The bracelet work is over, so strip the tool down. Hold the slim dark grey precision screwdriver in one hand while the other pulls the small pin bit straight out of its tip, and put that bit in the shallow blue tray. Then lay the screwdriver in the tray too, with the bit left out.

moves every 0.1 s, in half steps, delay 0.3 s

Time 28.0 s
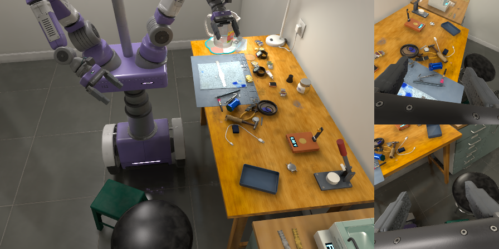C548 R427694468574560469465495406094e358603530 L550690564528545415407491464094e507608572

hold
R509504505500498500500
R521508512501496502500
R540518525501492502500
R561526538501488502500
R579530547500486504500
R585534551500486504500
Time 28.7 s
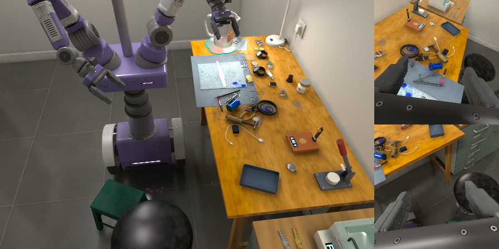C548 R432696470575560472468495405094e360604527 L550690564528545415407491464094e507608572

R586534553502484504500
R586534553502484504496
R586534553502484504500
R586534553500484504492
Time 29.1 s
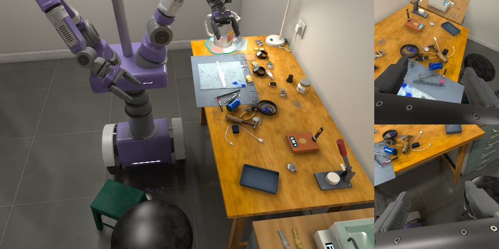C548 R450703481576563481479495402094e370605518 L550690564528545415407491464094e507608572

R586534553500484504500
R586534553501484502496
R585534551501486502500
R585534551502486504495
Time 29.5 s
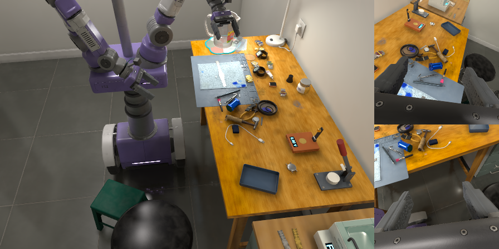C548 R469711492575565490492495400086e388608511 L550690564528545415407491464094e507608572

R584534554502484504500
R584534554502484504496
R585534551500484504500
R585534551500484504495
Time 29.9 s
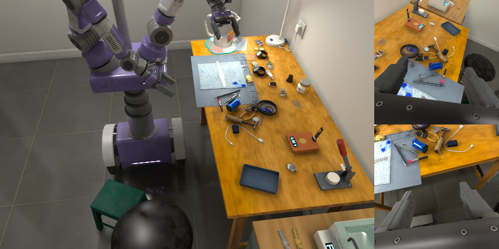C548 R488718503574567500503496400077e407614510 L550690564528545415407491464094e507608572

R584534554502484504500
R583534552502484504496
R582534550501484502500
R585532551501484502496
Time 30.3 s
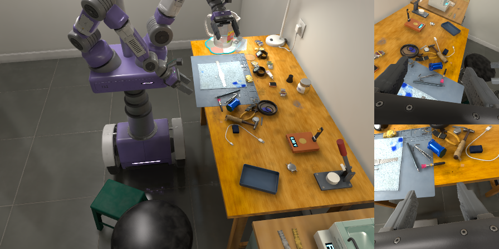C548 R507726514571570509516497401068e423623511 L550690564528545415407491464094e507608572

R585532551500484504500
R584534549500484504500
R582534548502486504500
R579530547501486502500e539600484
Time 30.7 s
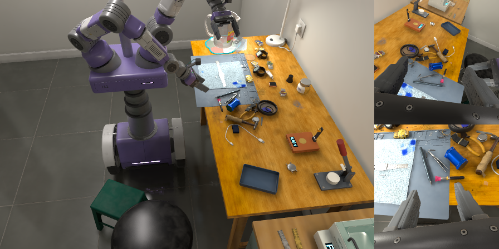C548 R525734526567572518528498404060e435636508 L550690564528545415407491464094e507608572

R563524537501488502500e531584497
R542518525501492502500e521558503
R523508511500496500500e512534501
R511502504
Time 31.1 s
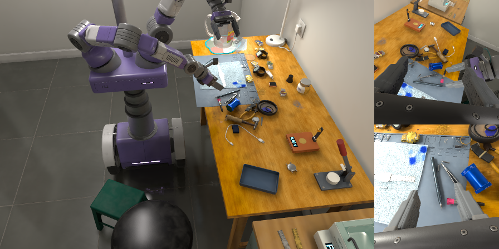C548 R542741535563573526537500407060e443657505 L550690564528545415407491464094e506608572

hold
hold
R500500500500500500468
R500506500
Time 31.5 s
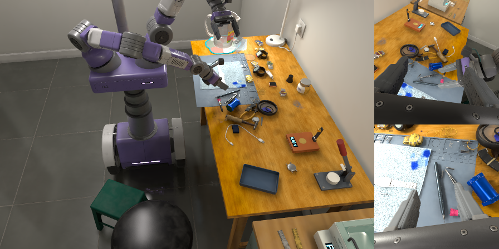C548 R545742537563573527539500408060e445662505 L550690564528545415407491464094e507608572

R500516500
R500532500
R503542501
R503548501
R503546501
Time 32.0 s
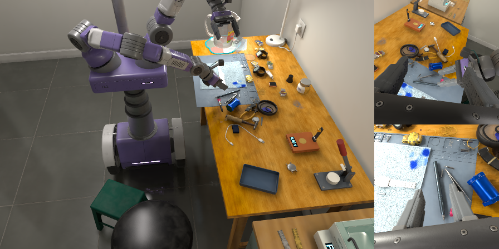C548 R545745537562573527539500408029e446664505 L550690564528545415407491464094e507608572

R502540499
R502532499
R503524501
R503520503
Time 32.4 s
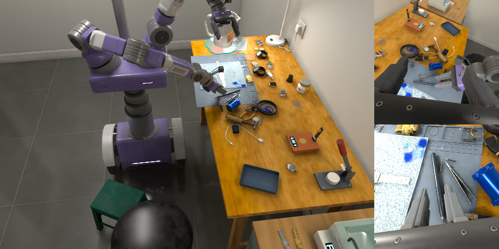C548 R546755537562573527539500408028e448672506 L550690564528545415407491464094e507608572

R503514503
R503508501
hold
hold
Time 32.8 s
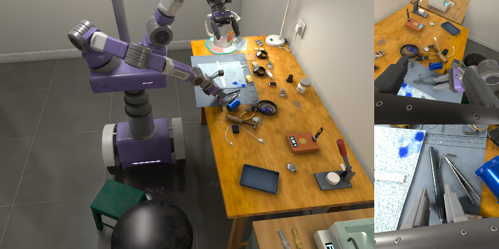C548 R546760537562573527539500408028e448676507 L550690564528545415407491464094e507608572

R500500500500500500472
hold
hold
hold
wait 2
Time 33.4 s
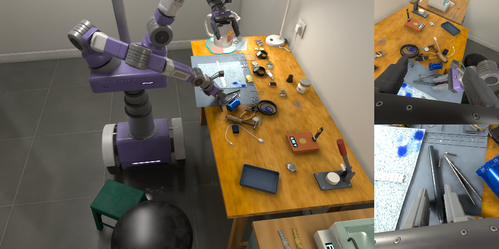C548 R547760537562573527539500408023e448676507 L550690564528545415407491464094e507608572

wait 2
R500490500
R500476500
R499460498502502499500
R499452494504506500500
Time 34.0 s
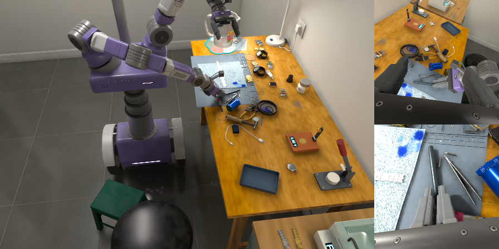C548 R547760537562573527539500408010e448676507 L550690564528545415407491464094e507608572

R500452485512512501500
R498458477518518501500
R497464470522524501500
R498468468523526503500
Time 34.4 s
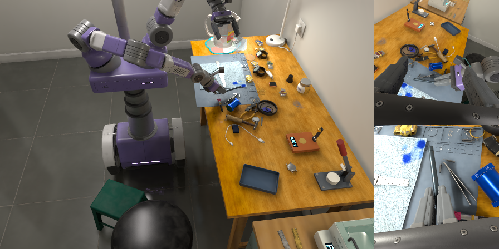C548 R547751536563573526536502407010e446669505 L550690564528545415407491465094e507608572

R500470467524528500500
R500472467524528500500
R498470466525528502500
R498470466525526502500
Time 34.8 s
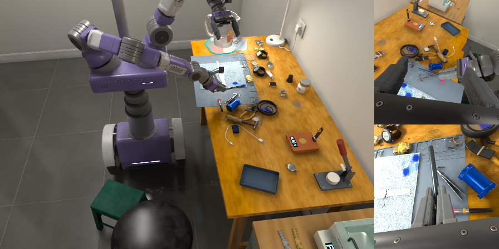C548 R546743530568569526519518404010e442664501 L550690564528545415407491464094e507608572

R499470465525526502500
R500472467525528502500 L499500498
R498472466524528500500 L500500491500498504500
R498472466522528501500 L498500481499496512492
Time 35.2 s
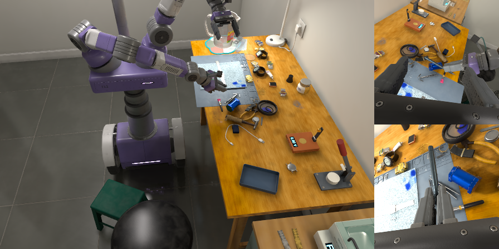C548 R546737523573564524499537407010e438661497 L550690564528545415407491464094e507608572

R499470465523528503500 L495500465498492521500
R498470466525528502500 L495498450497488528483
R498472466525528502500 L495498441497488532500
R498470466524526500500 L494498439498488534490
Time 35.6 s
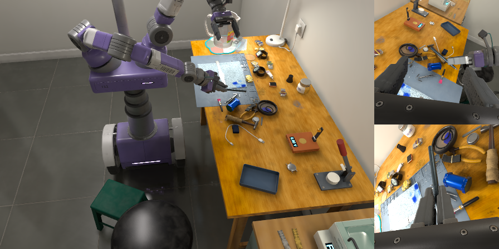C548 R545731515577561520479553417010e436656496 L550690561527546416408485463094e504606570

R499472465524526500500 L492500440499486536500
R499472463525528502500 L492500440499486536490
R497472464525528502500 L494498439498486534500
R498470466523528503500 L494498439496486535490
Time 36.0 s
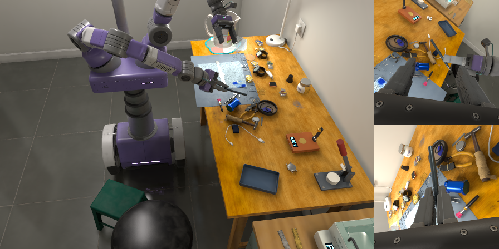C548 R545724508580558515464567435010e432652495 L548690548523551417419464455067e495602567

R498472466523528503500 L492498440496486535500
R499472465524528500500 L492498440496486535491
R498472466524528500500 L493498437496486535500
R497472464525528502500 L493498437498486534490
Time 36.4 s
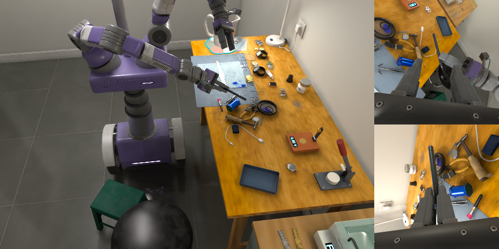C548 R544718500582557508451576457010e430646496 L547690535517556419436443448047e490600566

R498472466525526502500 L492496440498486534500
R497472464525528502500 L492496440496486535496
R497472464523528503500e494484505 L493498437497486537500
R498472466523528503500 L493498437497486537500
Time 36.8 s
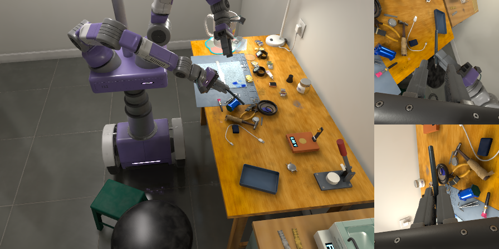C548 R543712492583556501445582484010e429642497 L545689521511558419459429443028e488600565

R497470460527532501500 L494496439498486534500
R495468460527530501500 L492496440498488534500
R496474467524526500500 L492496440495488533500
R497478470522524501500e495494498 L495498445496488530500
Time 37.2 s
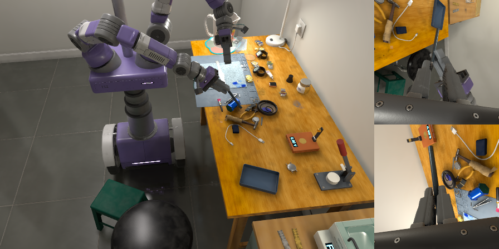C548 R542706485582557494443582510010e428638499 L543689508503559419485420441024e490600564

R499482478516520501500e494498496 L497498460497490523500
R497488484511514499500e497500497 L496498473500494515500
R498494492506506499500e498500501 L497498488499496507500
hold
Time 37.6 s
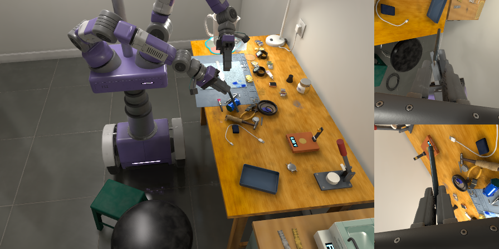C548 R541701478580559489447578534010e426637499 L541688495497557418509419442024e494601563

L500500500500500500500
hold
hold
L500504496
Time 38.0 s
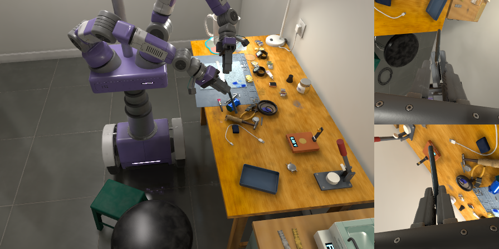C548 R541699476579559488449576539010e426637499 L541688493496557418515419443024e494602563

L499506489
L498512481
L497514475
L498514477
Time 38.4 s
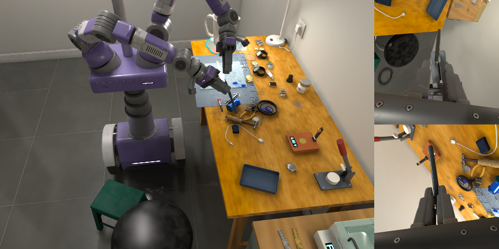C548 R541699476579559488449576539010e426637499 L541688492496557418515419443024e495602563

L498512481
L499508487
L500504491
L500502496
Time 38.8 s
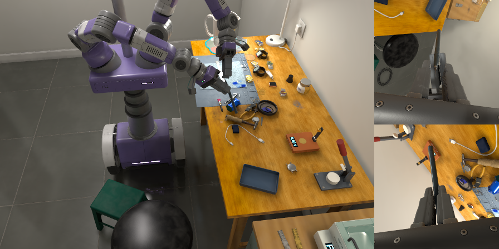C548 R541699476579559488449576539010e426637499 L540691488496557418515419443024e498603561

hold
hold
L501500502502500499476
hold
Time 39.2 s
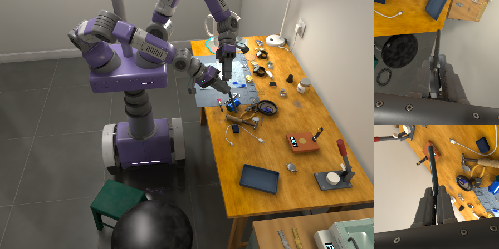C548 R541699476579559488449576539010e426637499 L540692486496557418515419443024e499604561

L500500500
hold
hold
hold
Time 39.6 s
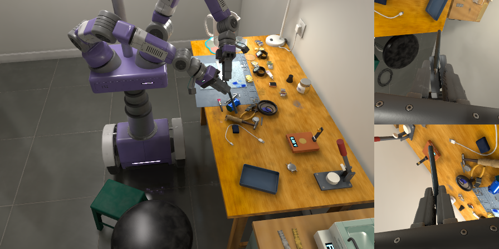C548 R541699476579559488449576539010e426637499 L540692486496558419514420442024e499604561

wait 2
L499498503
L497496503
L496494506
L494490511
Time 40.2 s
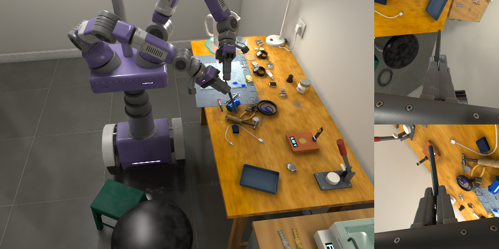C548 R541699476579559488449576539010e426637499 L540692486496558419514420442002e499604561

L494488516
L492488517
L491486519
L492482521
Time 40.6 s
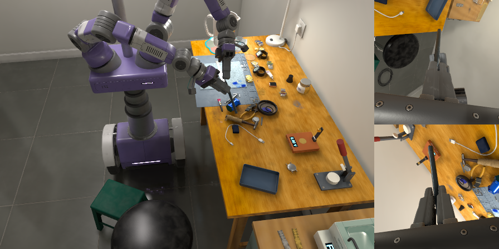C548 R541700476579560488449576539010e426637499 L539691488496558419514420442001e496602562

L493484519
L493490514
hold
hold
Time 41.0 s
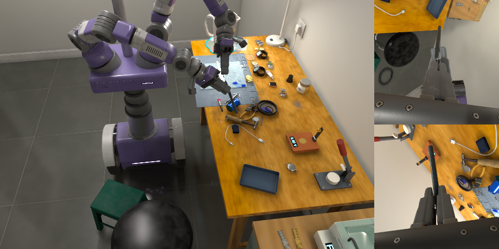C548 R541699476579559488449576539010e426637499 L538687492496558419514420442002e491601564

hold
R483510492494494501500
R464522484488488499500 L501500497
R444534473481480498500 L503506488501502497500
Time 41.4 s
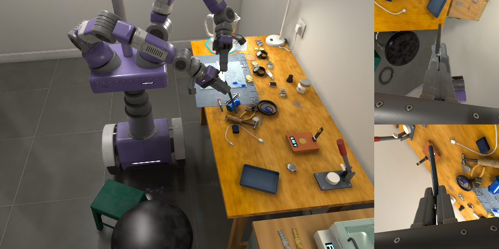C548 R541699476579559488449576539010e426637499 L537686493496558419514420442002e490601564

R431544470477476497500 L505516473503506492500
R426546468475472498500 L512530455506512484500
R429546469473472499500 L517540437507516477500
R431546470473472499500 L519546427508518474500
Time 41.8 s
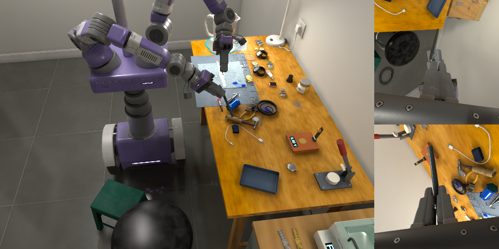C548 R532705472581558490446580525010e417639491 L538687492496558419513420442002e493601563

R435544473475472498500 L522548424510520473500
R436540472474472496500 L522548424509520472500
R440538475474472496500 L521548422508520470500e564540466
R443534478473472499500 L520546425506520471500
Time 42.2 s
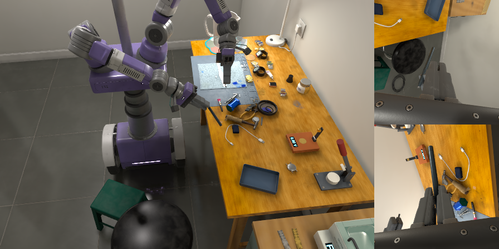C548 R517715466583556496444583497010e399650478 L541696478496563423492423437002e506607557

R446532479473474499500 L524546427506518471500
R451532480474472496500 L521544426506518471500
R454530481474472496500 L521544426506520471500
R459526483472472497500 L522544428504520470500
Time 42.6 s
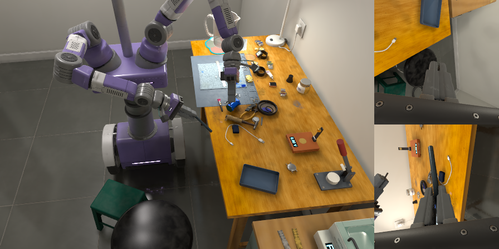C548 R504723461584555502448580469010e382670471 L545707461498568427466431436002e518616549

R466524487473472499500 L522542428504518470500
R471520489473472499500 L521542431504516470500
R473516490472472497500 L519540432503516468500
R481514493472472497500 L522540433503516468500
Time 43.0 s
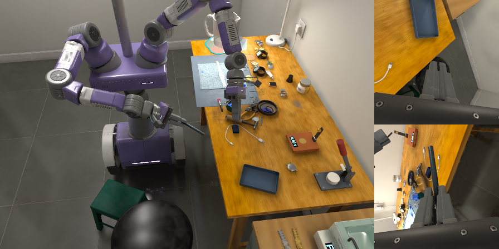C548 R494729457583555509459572444010e373686472 L549717445503571429443443441002e525627536

R488510497475472498500 L522538433503518468500
R493506499475474498500 L520538434503516468500
R498502501472474497500 L521538435503514468500
R502500504472472497500 L519538436503516468500
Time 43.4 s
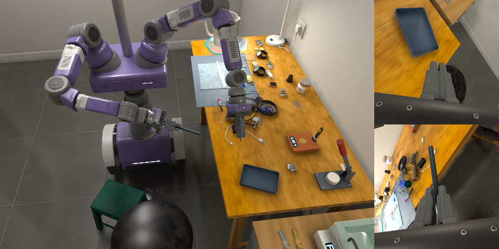C548 R489732456582556515473559424010e371693473 L553725430510571430424460448002e527638524

R502500504475474498500 L519538436503516468500
R502500504479478498500 L520536438503514468500
R503498501484484499500 L518532443502512471500
L514524458501510478500
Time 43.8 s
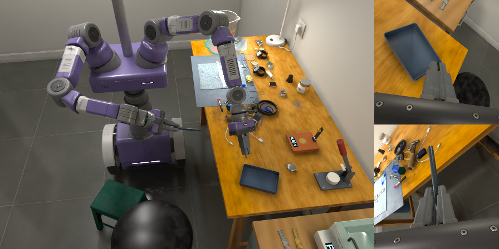C548 R488733456579558520491543410010e373695473 L557734416518569430411481458002e525650511

R501500502498498501500 L510516473500506487500
L505506487
hold
L500500500500500500500
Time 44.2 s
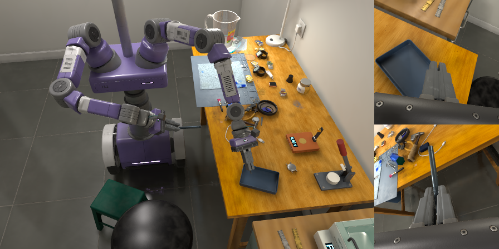C548 R489733456577560522500534406010e374694473 L560740405525565429406499466002e521660503

L501500502
hold
L503506501
L504516500
L509532500
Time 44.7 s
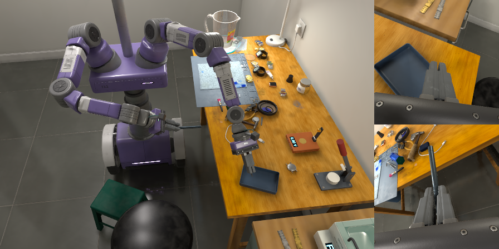C548 R489733457577560522500534406010e375694473 L560741404525565428406500466002e521660503

L511542499
L511546499
L509544500
L507538501
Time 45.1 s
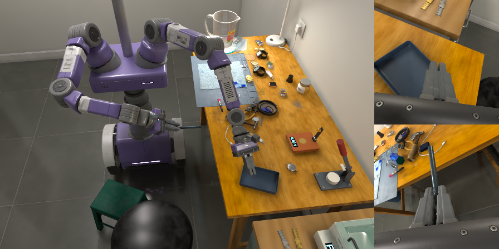C548 R489733457577560522500534406010e375694473 L562747404525565429406500466002e522666502

L503528501
L503524501
L500520500
L499516498
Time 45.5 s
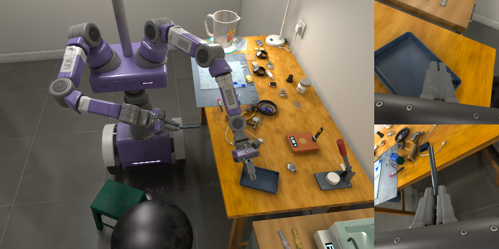C548 R489733457577560522500534406010e375694473 L563755404525565429406500467002e523674502

L500508500500500500513
L500504500
hold
hold
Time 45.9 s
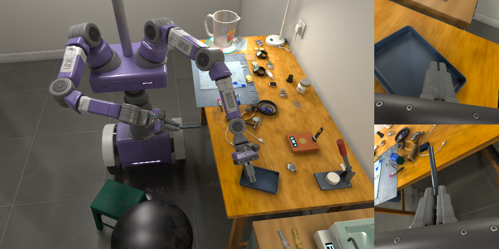C548 R489733457577560522500534406010e375694473 L564759404525565429406500466002e523678502

hold
hold
L500500500
hold
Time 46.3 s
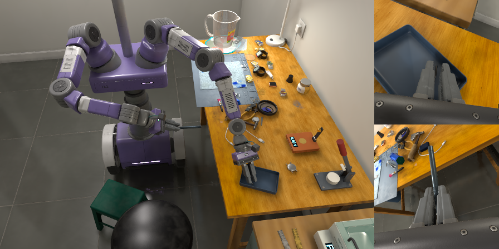C548 R489733457577560522500534406010e375694473 L564759404525565429406500467015e523678502

hold
R500500500496496500500 L500490500
R503500501491492500500 L498478501
R504498505486484498500 L494462507499504498500
R504498505481480498500 L488454517500508496500
R506498504477476497500 L476454533500516491500
